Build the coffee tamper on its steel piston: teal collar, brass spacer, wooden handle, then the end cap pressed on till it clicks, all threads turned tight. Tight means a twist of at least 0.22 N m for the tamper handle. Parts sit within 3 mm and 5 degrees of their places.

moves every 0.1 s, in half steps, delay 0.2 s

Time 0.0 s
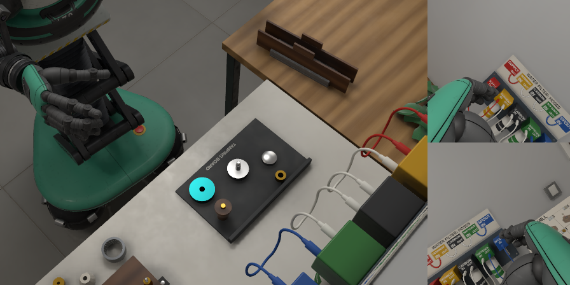C561 R454679370599511498502467406096t515488623i521606624m504606625r487607622l472604602e364757383 L517659428501512401400501499096t515512623i521394624m504394625r487393622l472396602e519723517

hold
B503496500
B510485500
B519472501
L494500484 B526463501
B528460500
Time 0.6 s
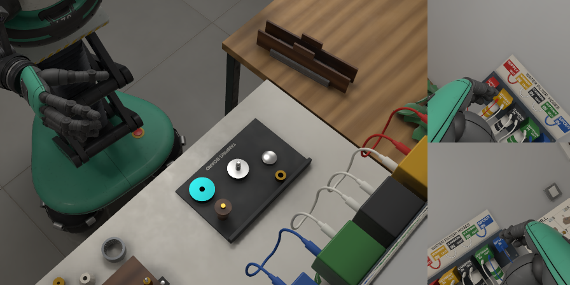C561 R452678365599511498502466406096t515488623i521606624m504606625r487607622l472604602e362757376 L515659423501512401400501499096t515512623i521394624m504394625r487393622l472396602e517723510

B525464500
B518474501
B508488501
hold
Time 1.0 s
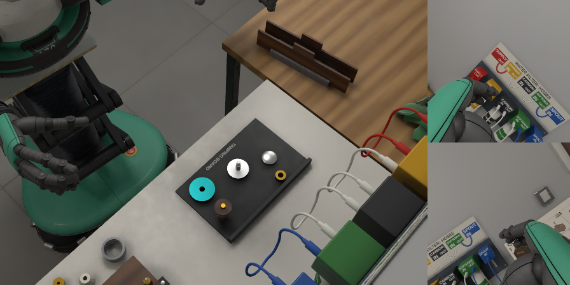C561 R446679344599511498502467405096t515488623i521606624m504606625r487607622l472604602e357757358 L509660402502513401400501499096t515512623i521394624m504394625r487393622l472396602e512723493

hold
hold
R498502493
hold
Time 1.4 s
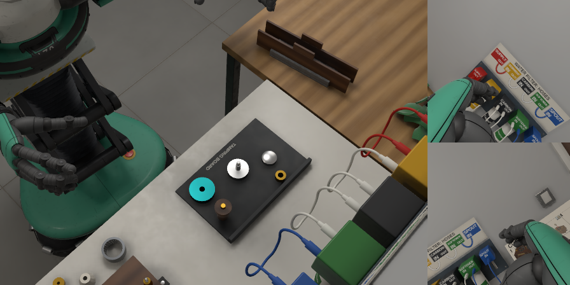C561 R447678346599511498502467406096t515488623i521606624m504606625r487607622l472604602e357757358 L509659405502512401400501498096t515512623i521394624m504394625r487393622l472396602e511723493

hold
hold
hold
hold
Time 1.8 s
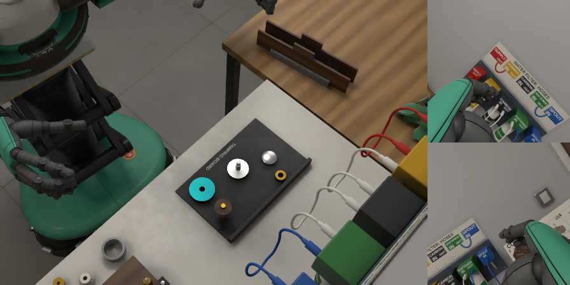C561 R446679345599511498502467406096t515488623i521606624m504606625r487607622l472604602e357757358 L509659404502512401400501499096t515512623i521394624m504394625r487393622l472396602e511723492

hold
Li499500500m500505500r500501500
Li497500500m500529496r500518501l500505503
Li496500500m501553477r501547490l503533506
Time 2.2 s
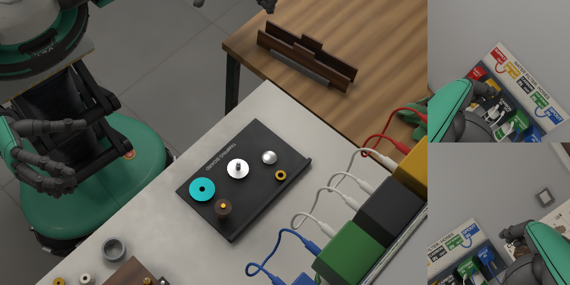C561 R446679345599511498502467406096t515488623i521606624m504606625r487607622l472604602e357757358 L509659403502513401400501499096t515512623i521394624m504395625r487393622l472396602e511723492

Li495500500m502551460r502562461l507560489
Lm502529457r502542450l507556459
Lm501509473r501515459l502527455
Lm500501490l501504474
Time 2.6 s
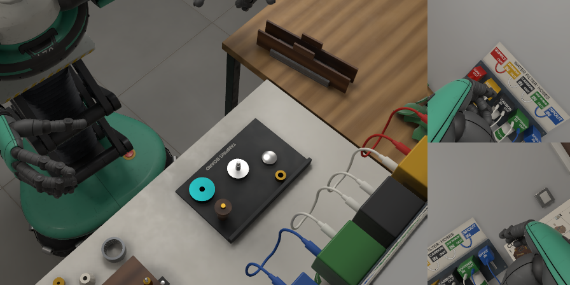C561 R446679345599511498502467406096t515488623i521606624m504606625r487607622l472604602e357757358 L509659404502512401400501499072t515512623i515395624m506455586r489459585l478458589e511723492

Lm500500497
Ll501500498
Ll501500498
L500500500
L500506494505502497500l500500498
